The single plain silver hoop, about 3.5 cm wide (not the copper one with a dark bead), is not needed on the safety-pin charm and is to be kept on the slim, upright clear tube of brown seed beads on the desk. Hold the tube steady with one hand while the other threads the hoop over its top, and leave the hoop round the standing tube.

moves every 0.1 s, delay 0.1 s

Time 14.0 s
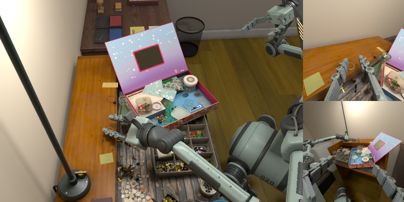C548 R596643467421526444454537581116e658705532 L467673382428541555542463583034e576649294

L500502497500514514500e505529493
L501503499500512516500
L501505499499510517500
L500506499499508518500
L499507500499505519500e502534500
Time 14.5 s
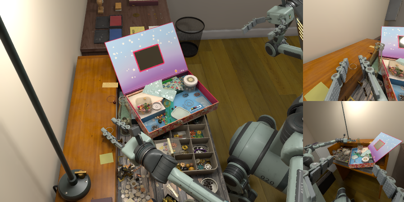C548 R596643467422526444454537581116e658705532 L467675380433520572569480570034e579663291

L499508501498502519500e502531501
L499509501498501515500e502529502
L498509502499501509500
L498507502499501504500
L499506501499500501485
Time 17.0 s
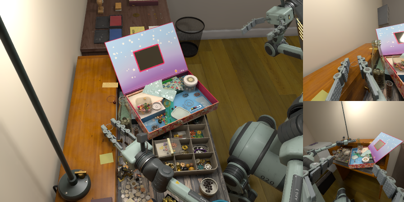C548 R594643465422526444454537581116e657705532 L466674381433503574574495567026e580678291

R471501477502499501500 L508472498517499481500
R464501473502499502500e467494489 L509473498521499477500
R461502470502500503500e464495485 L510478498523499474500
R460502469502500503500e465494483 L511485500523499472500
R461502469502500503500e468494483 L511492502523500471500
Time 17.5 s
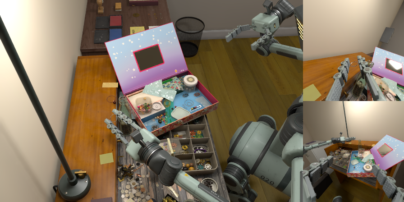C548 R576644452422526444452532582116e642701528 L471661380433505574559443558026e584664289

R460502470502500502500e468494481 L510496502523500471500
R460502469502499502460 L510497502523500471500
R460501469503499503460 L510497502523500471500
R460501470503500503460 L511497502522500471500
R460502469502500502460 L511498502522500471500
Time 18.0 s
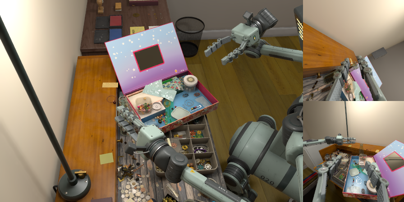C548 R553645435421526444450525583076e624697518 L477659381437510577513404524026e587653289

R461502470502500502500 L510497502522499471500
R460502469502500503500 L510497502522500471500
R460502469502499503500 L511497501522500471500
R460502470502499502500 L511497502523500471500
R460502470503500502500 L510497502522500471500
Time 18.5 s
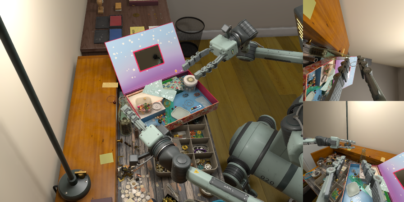C548 R531646418421526444448520583047e611692505 L483657382443511581458411483026e591645290

R460501469503500503500 L509498502521500472500
R460501469502500503500 L509497502519500475500
R460502470502500502500e484483474 L507498501514500482500e504497500
R462502471502499502500e487470484 L504499500508500489500e503500499
R465502475e490468487 L501500500504500495500e501500500
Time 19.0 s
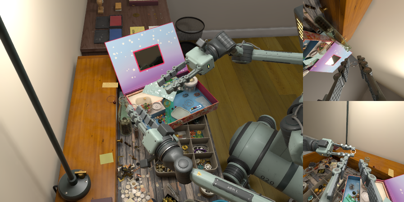C548 R509647402421526445446513583036e600684490 L487656382447509585426447459026e594640290

R469502479500500501500e491472485
R473501482e493476485 L500500500500500500500
R478500485500501501500e495476488
R485501490e496482491
R490500495e498489493
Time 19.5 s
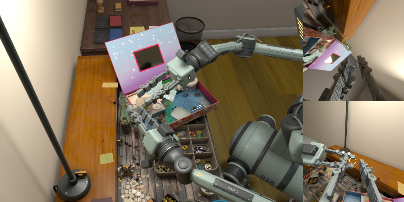C548 R494648391420526445446511583036e595669483 L488656382447508585424450458026e594640290

R495499498e499494497
R498499499
R499500500
hold
hold
R498501498
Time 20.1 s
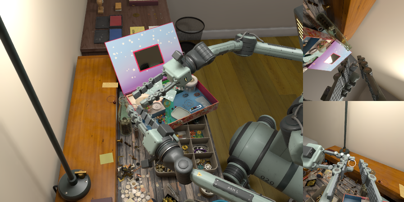C548 R492648390420526445446512584036e595666481 L487656382447508585424450458026e594640290

R496503496
R494505495
R494506494e498495494
R495505495e500493498
R497503498e500492500
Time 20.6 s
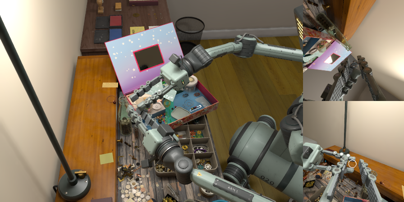C548 R490650388420526445446512583036e594665478 L487656382447508585424450458026e594640290

R499502500
hold
hold
R500500500500500500484
hold
hold
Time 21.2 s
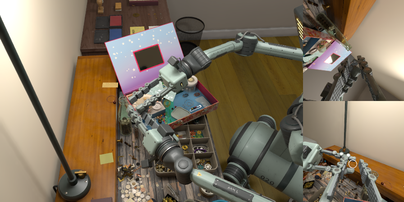C548 R489651388420526445446512584036e594663479 L487656382447508585424450458026e594640290

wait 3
R500500500500500500493
hold
hold
L500500500500500500510
L500500500500500500508
hold
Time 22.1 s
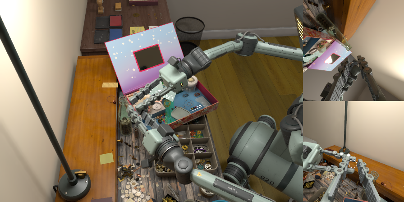C548 R489651388420525445446512583027e594663479 L487656382447508585424450458026e594640290

hold
hold
hold
L500502499
L499505497
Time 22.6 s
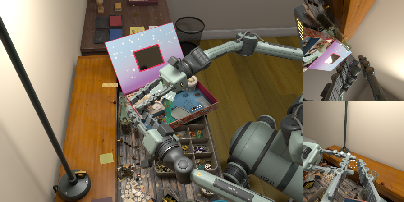C548 R489651388420525445446512583027e594663479 L487656382447508585424450458034e594640290

L497508496499501502500
L496511495497503507500
L497512495494505514500
L498511497491508522500
R500501501501500499500 L498509499489511528489
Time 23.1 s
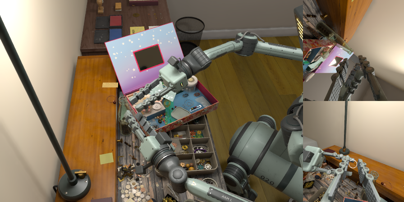C548 R489651388420526445446512583027e594663479 L486661380451506587431436466034e592645289

R501503504503500497500 L498509501488512531500
R503506508506500495500 L499508502487512532500
R506510512509500491500 L499508502487512533500
R508512515511501489500 L499508501487513533500
R509513517513501487500 L499508501487513533500
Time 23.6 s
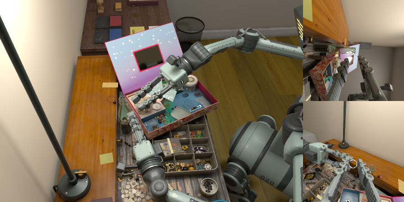C548 R491654392424539449448508585027e595659480 L485666381471503596478403496025e583656290

R509514518513501487500 L499508501487512533500
R508513517513501488500 L499508501487512533500
R506511514511501490500 L499509501487512533500
R505507509507500493500 L499509501487512532500
R503503505504500496500 L499508501487513532500
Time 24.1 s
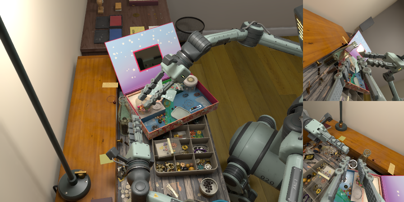C548 R495661401434564461450501587027e596651478 L485671381490514599541411517023e573661294

R501501502 L499508501487513533500
L499509501487512533500
L498509501487512532500
L498513501489511530500
L499519502493510527500
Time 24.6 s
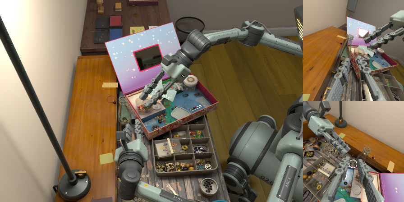C548 R496662401435567463450500587027e596649477 L484675381498534594589457517023e566663298

L501527504498508522500
L501535505502506517500
L501539504505505514500
L501539505506505512500
L501532504504504509500
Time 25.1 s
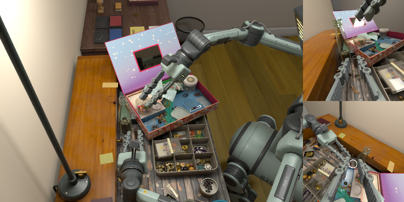C548 R496662401435567463450500587027e596649477 L485693384498531595600491505023e566664298

L501521503503503507500
L501511501
L500505500
L500501500
hold
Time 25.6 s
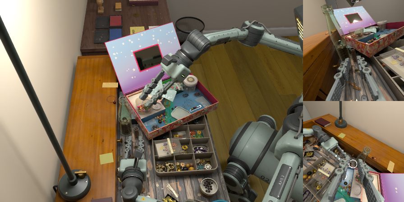C548 R496662401435567463450500587027e596649477 L485701385499527596600500501023e564665299

L500500500500500501500
hold
L500500500500500500500
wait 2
L500501502
L501503505
L502505508
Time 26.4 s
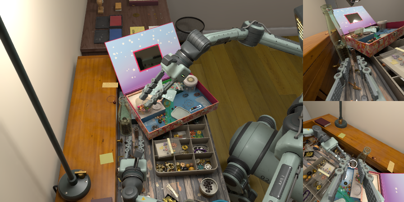C548 R496662401435567463450500587027e596649477 L485701385499527596600500501023e564665299

L501506510
L500504511
L500502510
L500500507
L500500504
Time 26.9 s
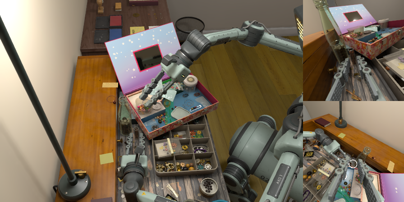C548 R496662401435567463450500587027e596649477 L485704390499527596600500501023e562665300

L500500502
hold
L500500500500500500488
hold
hold
hold
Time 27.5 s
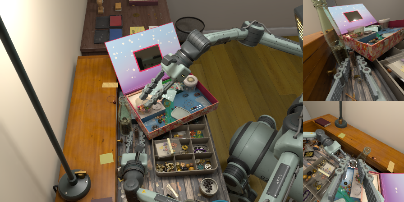C548 R496662401435567463450500587027e596649477 L485704391499527596600500501023e562665300

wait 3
L500500500500500500495
hold
hold
L500499499
L499497499500499500500
L498492498
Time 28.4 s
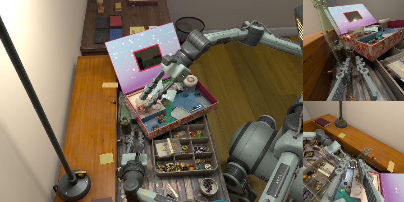C548 R496662401435567463450500587027e596649477 L485703391499527596600500501015e562665300

L498488498
L499485499
L500484500
L500487500
L500492500
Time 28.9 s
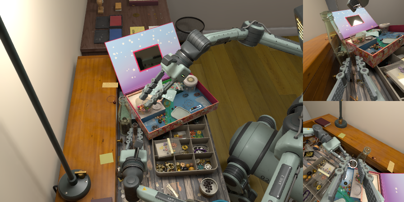C548 R496662401435567463450500587027e596649477 L485696391498527596600500502015e563665300

L500496500
hold
hold
hold
L500495500
L500488500500499500500e502502498
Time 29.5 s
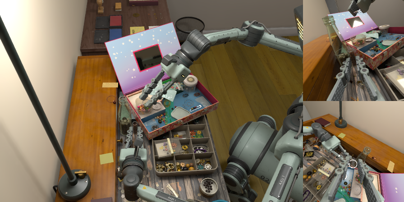C548 R496662401435567463450500587027e596649477 L485695390498527596600500502015e563665299

L501479501e505501496
L503473502500497500500e507500495
L506475504500493500500
L510481506500489500500
L514488508501486500500
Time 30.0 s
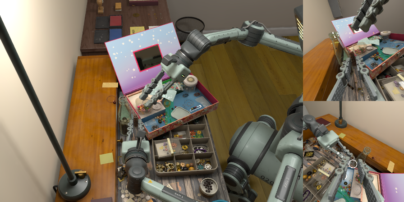C548 R496662401435567463450500587027e596649477 L486684392493528596600500507015e568664297

L516493509501484500500
L516495510500483500500
L514495509500485500500
L510496506500489500500
L506497503500494500500
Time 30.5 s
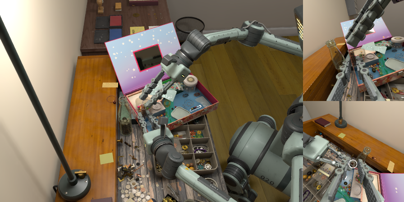C548 R496662401435567463450500587027e596649477 L494679396465528590593500536015e583659290

L503499502
L501500501501499500500
hold
L500500500500500500500
hold
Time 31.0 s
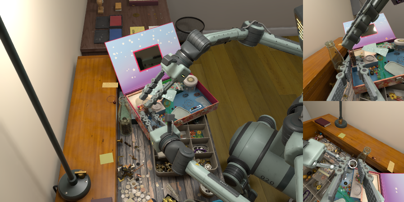C548 R496662401435567463450500587027e596649477 L496679397459527587591500542015e586657289

L500500500
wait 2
R500502500
R499504500
R499507500
R499509500
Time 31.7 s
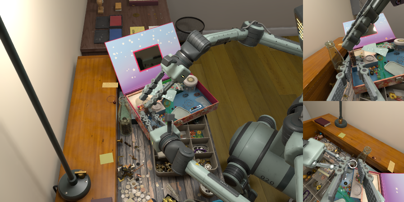C548 R496662401435567463450500587027e596650477 L496679397460527587591500542015e586657289

R499509500
R500508500
R500509499
R500509499
R500508500
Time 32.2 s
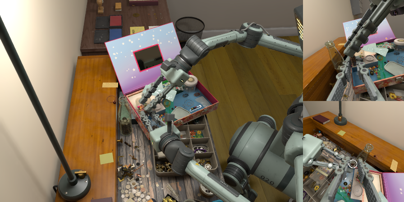C548 R495667401435567463450500587027e595652478 L496679397460527587591500542015e586657289

R500505501
R500503500
hold
hold
hold
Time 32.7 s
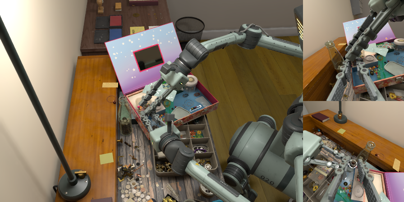C548 R495670401435567463450500587027e595654479 L496679397460527587591500542015e586657289

R500500500500500500510
R500500500500500500504
hold
hold
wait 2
R500498500
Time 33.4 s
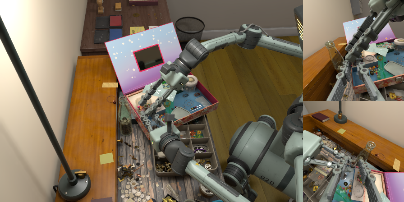C548 R495670401435567463450500587031e595654479 L496679397460527587591500542015e586657289

R500494500
R501488501
R503482502
R508478504500500500519 L498500499500501500500
R515476508 L496501497500504500500
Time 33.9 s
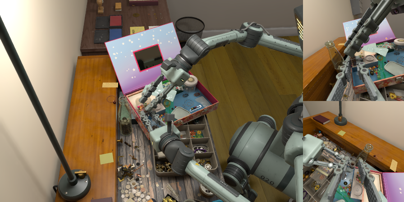C548 R496665402436567463450500587031e596651478 L496679397460527587591500542015e586657289

R520477512 L492502494500509500500
R522478514 L488504492500513500500
R520482513 L484506491500516500500
R515487509 L484508491500517500500
R508493505 L485513491500515500500
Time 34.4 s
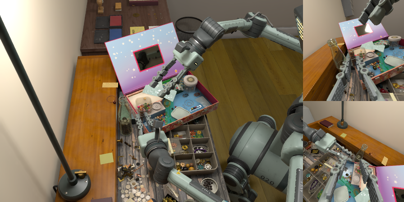C548 R506653407435566463450500587047e600645487 L491680394477527594597500524015e577662292

R503498502 L488521492500513500500
L491529494499509500500
L495534497499505500500
L499532500
L500528501500501500500
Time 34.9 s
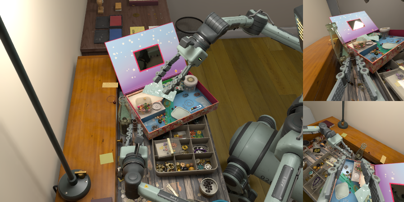C548 R508651409435567463450500587050e601644489 L485693390498527596600500502015e564665299

L501521502
L502514502
L502508501
L501504501
L500502500500501500500
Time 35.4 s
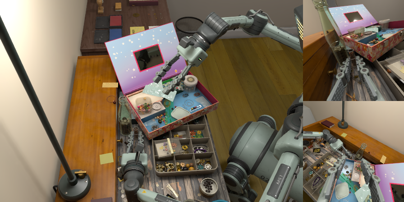C548 R508651409435567463450500587050e601644489 L485703391499527596600500501015e562666300

hold
hold
L500501500500500500510
L500501500500500500506
hold
R500500500
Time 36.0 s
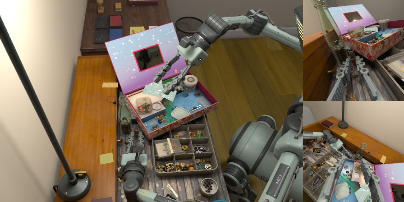C548 R508651409435567463450500587050e601644489 L485704391500527596600500500015e562666300

hold
hold
hold
hold
hold
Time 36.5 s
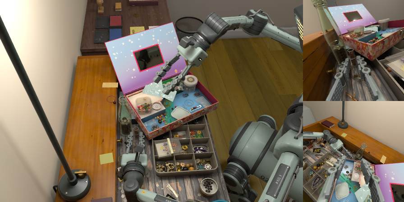C548 R508651409435567463450500587050e601644489 L485704391500527596600500500022e562666301

L500499498
L500499495
L500499491
L500499489
L500498488499500500500
L500494487498500500500
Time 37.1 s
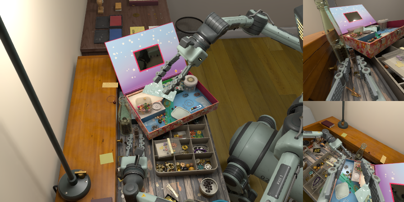C548 R508651409435567463450500587050e601644489 L485703388500527596600500500022e563666300

L499485487496500500500
L498476488494499500500
L498467488490498499500
L499460489487498499500e504499497
L500457489485498499500e500501500
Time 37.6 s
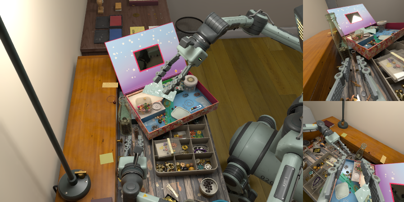C548 R508651409435567463450500587050e601644489 L485693381498537593600500502022e566664297

L500458489485498499528
L500468492488498499500
L500479495492498500500
L500490498496499500500
L500497500
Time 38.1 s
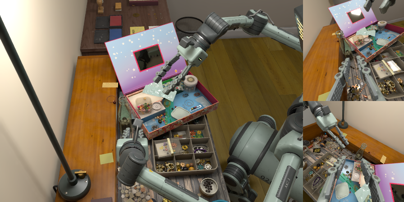C548 R508651409435567463450500587050e601644489 L485674376495558581600500506024e564664299

hold
hold
hold
hold
hold
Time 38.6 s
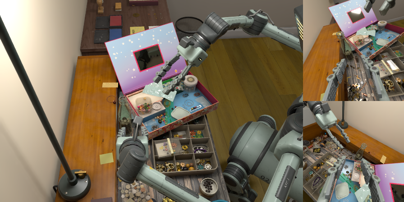C548 R508651409435567463450500587050e601644489 L485673376495559581600500506050e564664299

hold
hold
hold
hold
hold
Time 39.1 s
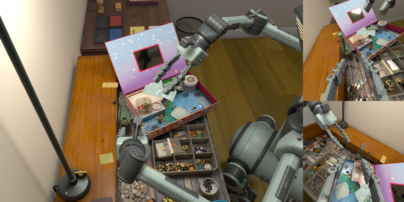C548 R508651409435567463450500587050e601644489 L485673376495559581600500506050e564664299

done
